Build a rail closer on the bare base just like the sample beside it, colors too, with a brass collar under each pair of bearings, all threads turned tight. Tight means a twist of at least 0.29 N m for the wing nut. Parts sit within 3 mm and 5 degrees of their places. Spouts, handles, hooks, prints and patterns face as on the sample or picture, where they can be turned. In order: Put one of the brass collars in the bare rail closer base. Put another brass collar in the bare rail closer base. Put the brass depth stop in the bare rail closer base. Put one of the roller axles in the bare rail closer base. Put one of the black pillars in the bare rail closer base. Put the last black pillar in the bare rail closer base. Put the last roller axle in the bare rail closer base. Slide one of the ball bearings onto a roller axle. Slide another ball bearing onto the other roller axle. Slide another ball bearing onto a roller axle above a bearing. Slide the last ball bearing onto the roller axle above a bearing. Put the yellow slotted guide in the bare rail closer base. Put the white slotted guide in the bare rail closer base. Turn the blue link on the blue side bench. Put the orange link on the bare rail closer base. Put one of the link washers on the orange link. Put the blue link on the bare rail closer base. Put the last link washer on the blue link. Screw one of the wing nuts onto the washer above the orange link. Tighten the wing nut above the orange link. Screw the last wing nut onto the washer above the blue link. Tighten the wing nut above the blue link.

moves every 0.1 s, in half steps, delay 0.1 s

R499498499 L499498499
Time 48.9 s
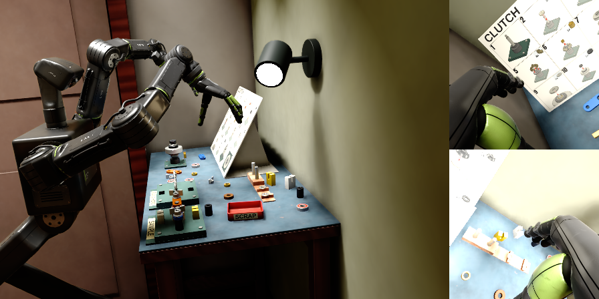C515 R495550553500600501599500511096t515488623i521606624m504606625r487607622l472604602e446538486 L453542668500600500400500490096t515512623i521394624m504394625r487393622l472396602e397496603

R497498492
R496498480
R493498459
R490498435
R488498417
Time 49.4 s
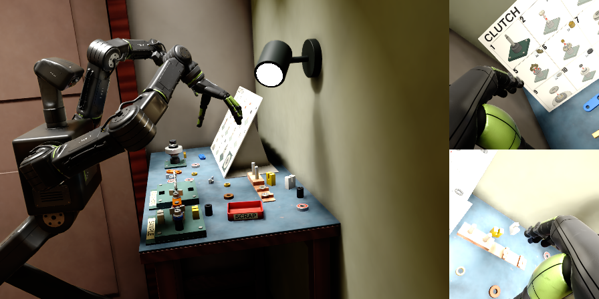C515 R494550547500600501599500511096t515488623i521606624m504606625r487607622l472604602e446538482 L453542668500600500400500490096t515512623i521394624m504394625r487393622l472396602e397496603

R487498406
R485498399
R487498397 L497498500
R487498397
R487498400
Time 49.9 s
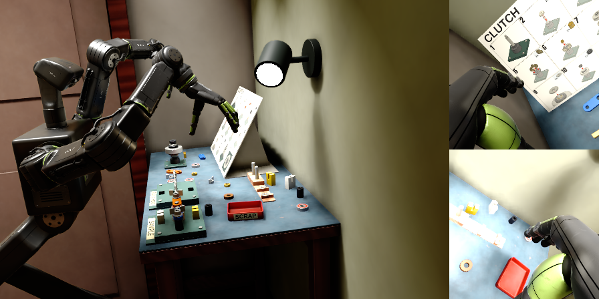C515 R491550520500600501599499511096t515488623i521606624m504606625r487607622l472604602e438543462 L453542668500600500400500490096t515512623i521394624m504394625r487393622l472396602e397496603

R487496400
R485496399
R485498399
R486498402
R487498400
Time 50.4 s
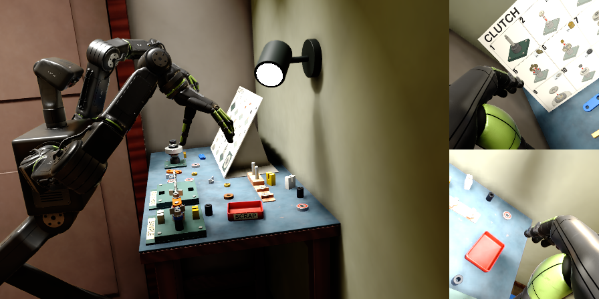C515 R487550492501600501599499511096t515488623i521606624m504606625r487607622l472604602e425549446 L453542668500600500400500490096t515512623i521394624m504394625r487393622l472396602e397496603

R487498400
R487496400
R486496402499500501500
R487498406
R489498410
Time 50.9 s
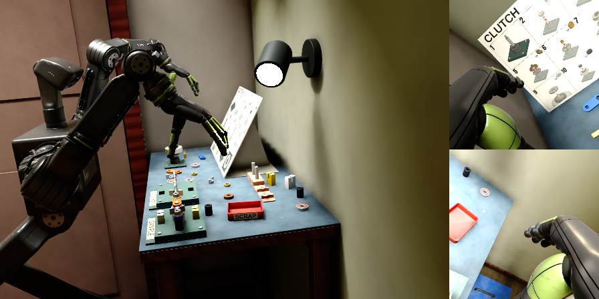C515 R484550464500600501599500511096t515488623i521606624m504606625r487607622l472604602e413554437 L453542668500600500400500490096t515512623i521394624m504394625r487393622l472396602e397496603

R490498430
R493496459
R496494483e486490495
R496496489e473476492
R496498486e465472491
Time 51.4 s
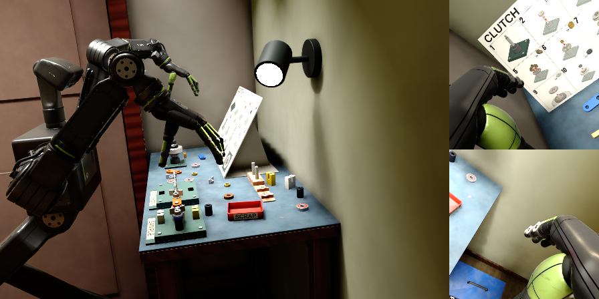C515 R483550451500600501599500511096t515488623i521606624m504606625r487607622l472604602e408555434 L453542668500600500400500490096t515512623i521394624m504394625r487393622l472396602e397496603

R496500489e476484494
hold
hold
hold
hold
hold
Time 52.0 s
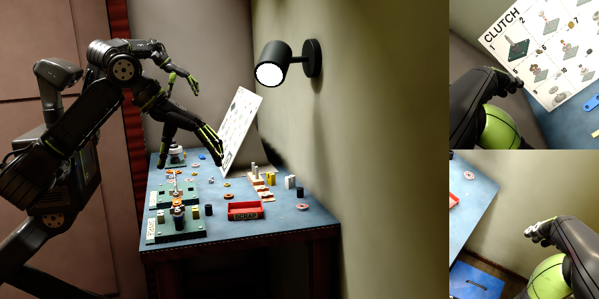C515 R482550449500600501599500511096t515488623i521606624m504606625r487607622l472604602e403551432 L453542668500600500400500490096t515512623i521394624m504394625r487393622l472396602e397496603

R497496503
R497494503
hold
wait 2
R500494503 L499496501
R500486503e500488500 L499488501e499486499
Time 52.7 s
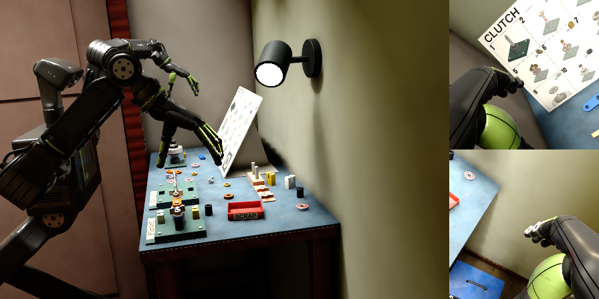C515 R482550449500600501599500511096t515488623i521606624m504606625r487607622l472604602e403551433 L453542668500600500400500490096t515512623i521394624m504394625r487393622l472396602e397496603

R499476501e499476499 L499476501e500474500
R499464501e499466499 L499466504e501464499
R499456501e500460500 L497458503e501460499
R499446501e503454503 L499448501e499458499
R497448503e503456503 L499448501e499460499
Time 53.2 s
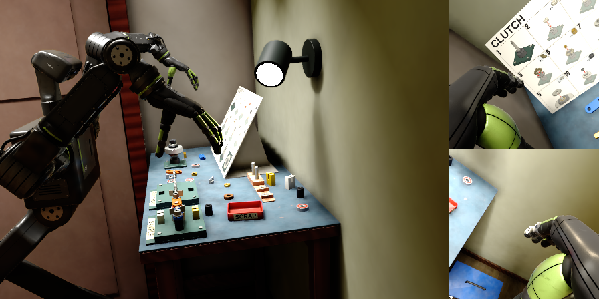C515 R482543449500600501599500511096t515488623i521606624m504606625r487607622l472604602e403544433 L453535668500600500400500490096t515512623i521394624m504394625r487393622l472396602e397489603

R497454503e501460501 L500456503e500460500
R499458501e500460500 L500460503e500460500
R499460501e499460499 L499462501e500460500
R499458501e500460500 L497460503e499460499
R497458503e499462499 L497460503e501460499
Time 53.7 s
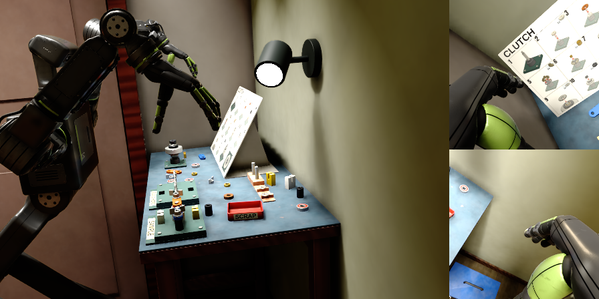C515 R482530449500600501599500511096t515488623i521606624m504606625r487607622l472604602e404532433 L453522668500600500400500490096t515512623i521394624m504394625r487393622l472396602e397478603

R497458503e499460499 L497460503e501458499
R499454501e500458500 L499456501e499458499
R499456501e500460500 L499458501e499460499
R497458503e500460500 L497460503e501460499
R497456503e500460500 L497458503e501458499
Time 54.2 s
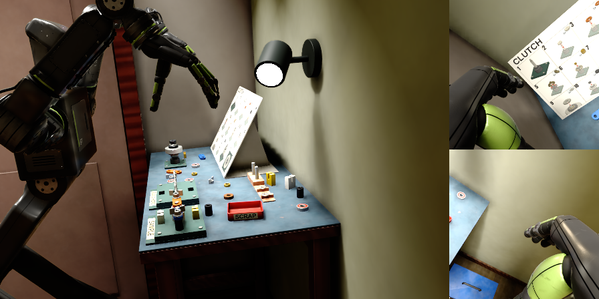C515 R482519449500600501599500511096t515488623i521606624m504606625r487607622l472604602e404521433 L453511668500600500400500490096t515512623i521394624m504394625r487393622l472396602e397467603

R497454503e500458500 L497456503e499458499
R497458503e499460499 L496458502e499460499
R497460503e499462499 L496460502e500460497
R497458500e499460499 L497460503e500458497
R497462500e497462497 L499466501e501458499
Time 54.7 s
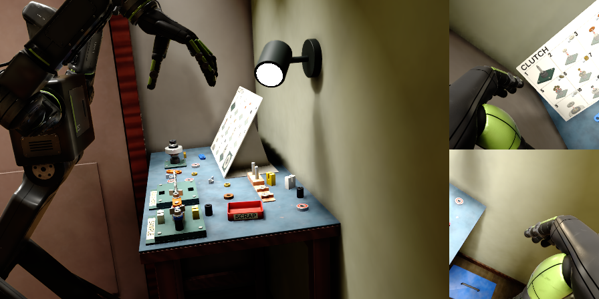C515 R482508449500600501599500511096t515488623i521606624m504606625r487607622l472604602e404510433 L453500668500600500400500490096t515512623i521394624m504394625r487393622l472396602e397455603

R497474503e496472496 L499476501e501466499
R497486503e497486497 L497488503e501482499
L496496502
hold
hold
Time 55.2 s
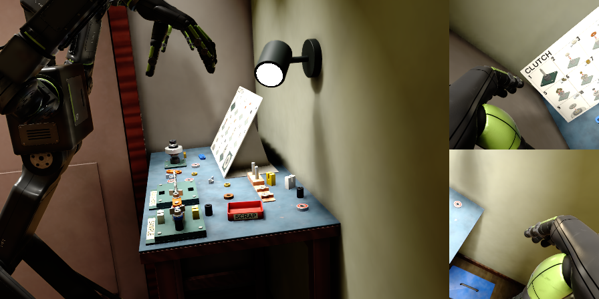C515 R482503449500600501599500511096t515488623i521606624m504606625r487607622l472604602e403504432 L453495668500600500400500490096t515512623i521394624m504394625r487393622l472396602e397448603

hold
hold
B500497499
B501490497
B502480493
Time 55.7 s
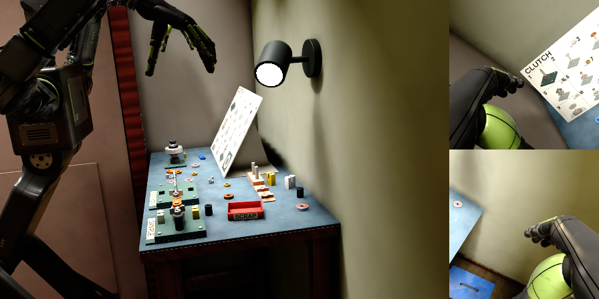C515 R482503448500600501599500511096t515488623i521606624m504606625r487607622l472604602e403504432 L453495668500600500400500491096t515512623i521394624m504394625r487393622l472396602e397448602

B502470490
B502462487
B503455484
B503450482
B503447482
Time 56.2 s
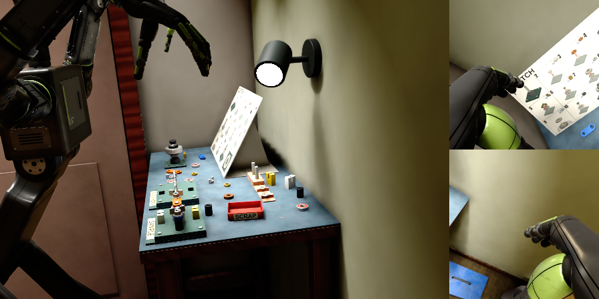C515 R480503426500600501600500506096t515488623i521606624m504606625r487607622l472604602e400504413 L461495647500600500400500495096t515512623i521394624m504394625r487393622l472396602e401448583

B503446482
B503447482
B503449482
B503454484
B503460486
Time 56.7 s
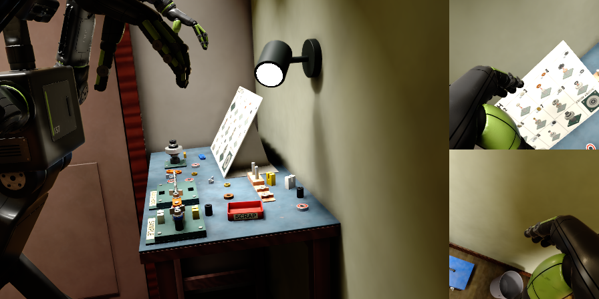C515 R475503389500600501600500499096t515488623i521606624m504606625r487607622l472604602e394504382 L470495610500600500400500502096t515512623i521394624m504394625r487393622l472396602e407448552

B502468489
B501477492
B501487496
hold
hold
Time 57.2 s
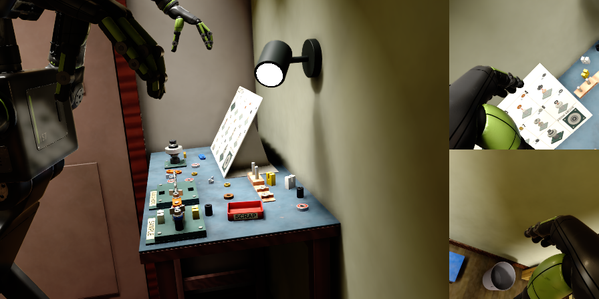C515 R471503369500600501600500496096t515488623i521606624m504606625r487607622l472604602e390503366 L475495590500600501400500505096t515512623i521394624m504394625r487393622l472396602e410448536

hold
hold
hold
hold
hold
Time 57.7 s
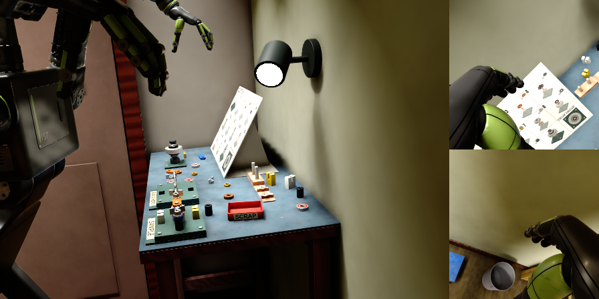C515 R471502370500600501600500496096t515488623i521606624m504606625r487607622l472604602e390504366 L475495591500600500400500505096t515512623i521394624m504394625r487393622l472396602e409448535

hold
hold
R499496504
hold
R497498500 L495500503500498500500
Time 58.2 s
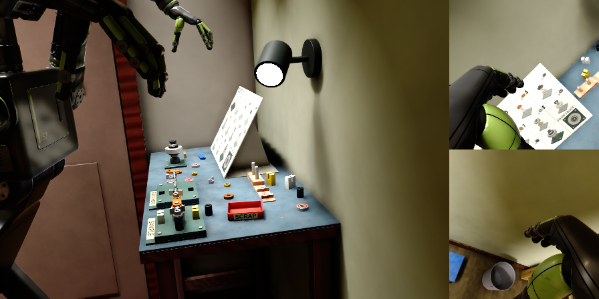C515 R471503370500600501600500496096t515488623i521606624m504606625r487607622l472604602e390504366 L475495591500600500400500505096t515512623i521394624m504394625r487393622l472396602e409448535

L492502506499496501500
L491504510499496501500e510504498
L490508515496494502500e513506498
L487510515496492502500e513506498
L484510518497490503500e514508496
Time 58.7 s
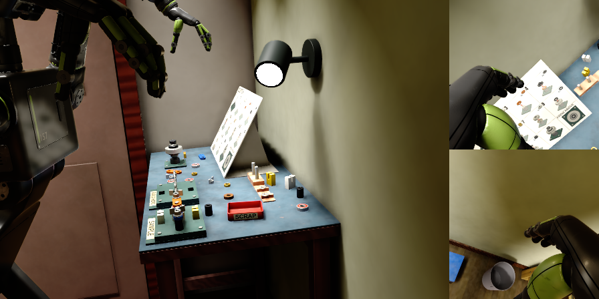C515 R471503370500600501600500496096t515488623i521606624m504606625r487607622l472604602e390504366 L473496592499600499400499502096t515512623i521394624m504394625r487393622l472396602e411449535

L483510519497490503500e517508496
L480512520496488504500e518510497
L479512521496486504500e520512496
L476512524496484502500e522514496
L473512524496484502500e522514496
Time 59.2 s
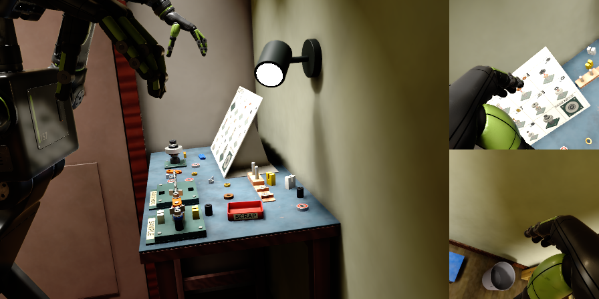C515 R471503370500600501600500496096t515488623i521606624m504606625r487607622l472604602e390504366 L469499597496600495401495491096t515512623i521394624m504394625r487393622l472396602e415451534

L470512524497482503500e525516496
L470510524497480503500e527518497
L469508523496480502500e530518497
L466506523497480500500e530520497
L466504523499478499500e531524495
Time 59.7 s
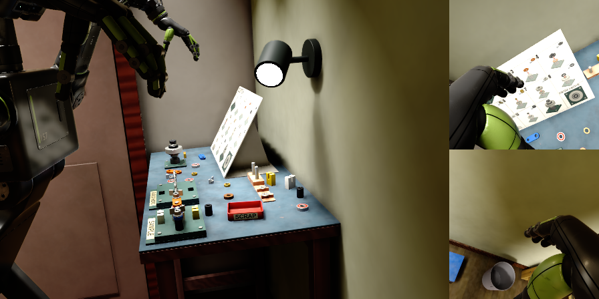C515 R471503370500600501600500496096t515488623i521606624m504606625r487607622l472604602e390504366 L462502603495599491404493474096t515512623i521394624m504394625r487393622l472396602e422456533

L464502522500478500500e531528495
L464498519501478499500e532528494
L466494518503476497500e532530494
L465490515504476496500e534532492
L465488512505478494500e535536494
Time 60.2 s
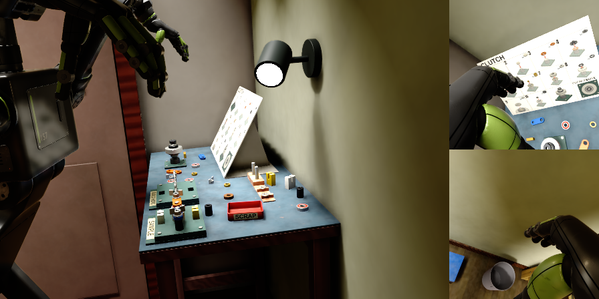C515 R471503370500600501600500496096t515488623i521606624m504606625r487607622l472604602e390504366 L453502608500600491411495454096t515512623i521394624m504394625r487393622l472396602e430463532

L466484508507478493500e534538492
L470480503509480492500e532540491
L473476500512480492500e532542491
L476474494515482489500e532546491
L478470489516484488500e531550490
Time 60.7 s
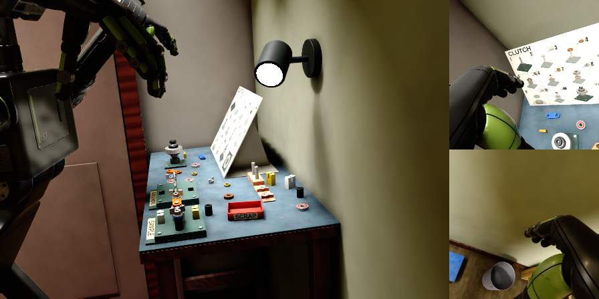C515 R471503370500600501600500496096t515488623i521606624m504606625r487607622l472604602e390504366 L445498609508600500423506437096t515512623i521394624m504394625r487393622l472396602e439473529

L482468484519486488500e529552491
L486466477522488487500e528554490
L492464469523492486500e526556489
L496464462526496486500e523558489
L500466455529500486500e522562487
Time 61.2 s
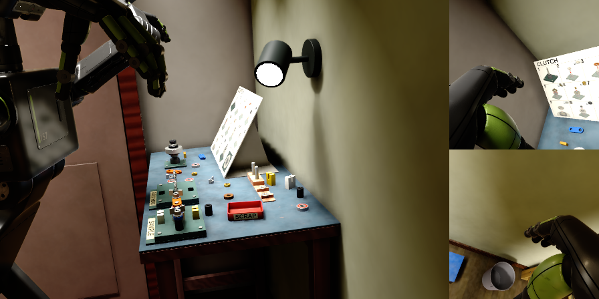C515 R471503370500600501600500496096t515488623i521606624m504606625r487607622l472604602e390504366 L442489603520596521433529432096t515512623i521394624m504394625r487393622l472396602e447487527

L503472457534500492500e522570493
L498486493536486516500e528582517
L488500543538466544500e536594556
L480502573541452566500e533602577
L480492573544448574500e522610587
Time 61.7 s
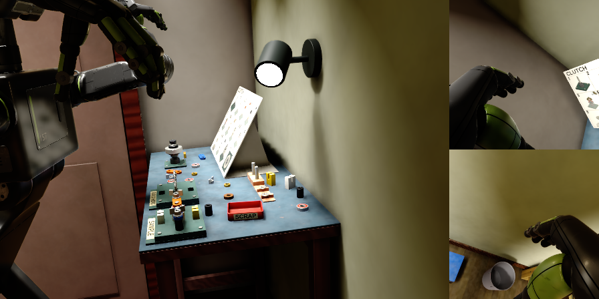C515 R471503369500600501600500496096t515488623i521606624m504606625r487607622l472604602e390504366 L441483600507585553436544437096t515512623i521394624m504394625r487393622l472396602e455508530

L484478558547450579500e510614592
L492466539550452582500e494614594
L510462522553454585500e480616592
L532458507556456587500e464610591
L555464492556458590500e452604591
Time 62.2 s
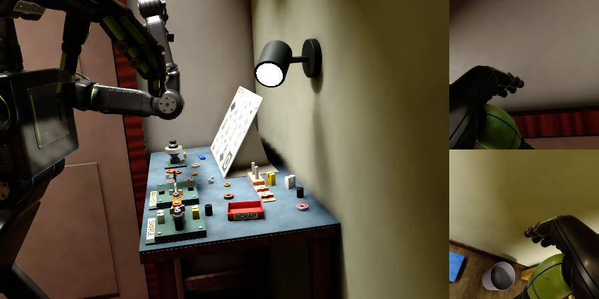C515 R471503370500600501600500496096t515488623i521606624m504606625r487607622l472604602e390504366 L437475614430528566442531425096t515512623i521394624m504394625r487393622l472396602e456539555

L580474480559458593500e438596594
R497498503 L603496468561460594500e426586595
L621514457564460600500e415572596
L613500448567458599500e415542599
L577458434568454589500e432504595
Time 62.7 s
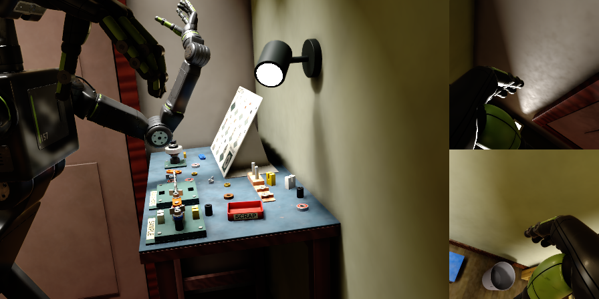C515 R471503370500600501600500496096t515488623i521606624m504606625r487607622l472604602e390504366 L461468605431431522447527419096t515512623i521394624m504394625r487393622l472396602e438564581

L540426418568450574500e450478587
L525430402572448561500e457466579
L527454391578444553500e456460573
L529484386585442546500e453454571
L529516386590442540500e452448567
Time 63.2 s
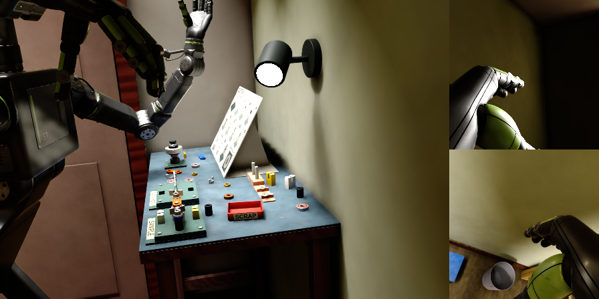C515 R471503370500600501600500496096t515488623i521606624m504606625r487607622l472604602e390504366 L479454579499415447463550422096t515512623i521394624m504394625r487393622l472396602e423559604

L526546392596444534500e448448561
L518572404601448525500e448444556
L512596414605456521500e449438548
L502618416602474526500e456426544
L484620419584498535500e467424535
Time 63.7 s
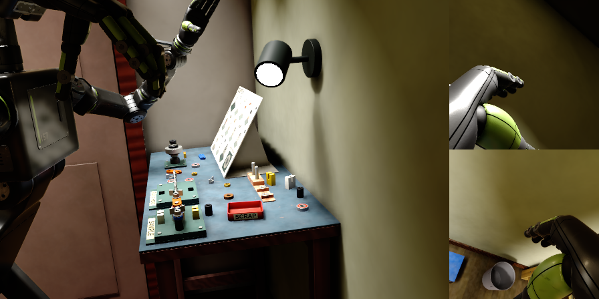C515 R471503370500600501600500496096t515488623i521606624m504606625r487607622l472604602e390504366 L490474550554493416470591473096t515512623i521394624m504394625r487393622l472396602e410545620

L471592434555512535500e480434522
L467546452524516530500e492448512
L471510466507514525500e499456507
L476498476500510524500e500462506
L478498483499508523500e499468504
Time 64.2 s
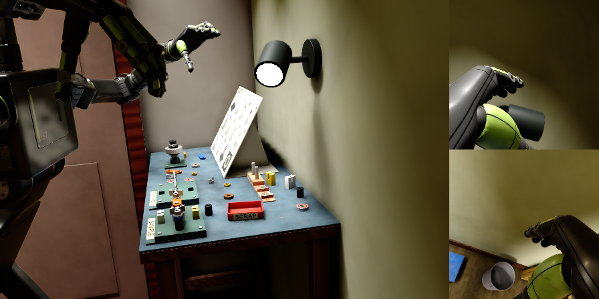C515 R471503370500600501600500496096t515488623i521606624m504606625r487607622l472604602e390503366 L486496535542544421445582516096t515512623i521394624m504394625r487393622l472396602e405529626

L481500488499506523500e500472503
L483502493499504523500e497474503
L484504497496502523500e490476505
Re496494499 L484502500496502523500e488474505
Re497496500 L486504504497500521500e486478504
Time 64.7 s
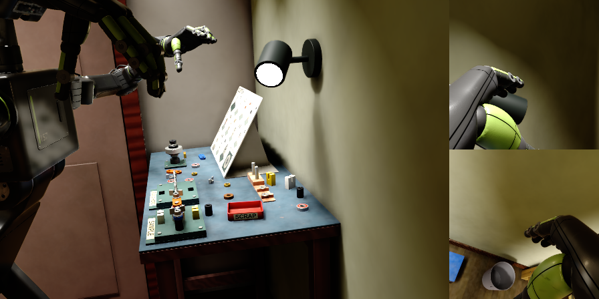C515 R471502370500600501600500496096t515488623i521606624m504606625r487607622l472604602e390504366 L481498531528550418429568517096t515512623i521394624m504394625r487393622l472396602e403521627

L486504506496498520500e485484502
L485502508494498522500e485486502
L486502509494498522500e483482501
L488510508497498521500e487488502
L490530499507500519500e494490500
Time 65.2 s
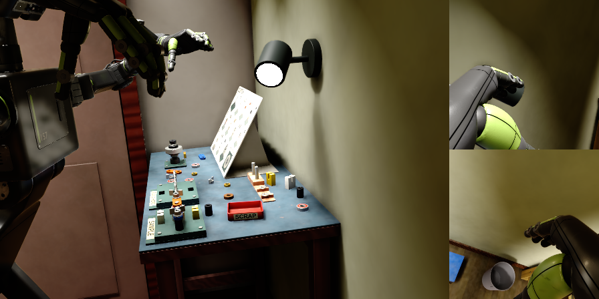C515 R471503370500600501600500496096t515488623i521606624m504606625r487607622l472604602e390503366 L477499533518552416416552514096t515512623i521394624m504394625r487393622l472396602e399516628

L491564489521502516500e504490498
L491584484535502512500e517488493
L492592485539504510500e518486495
L491590492540504509500e518486495
L489584501539502508500e517486493
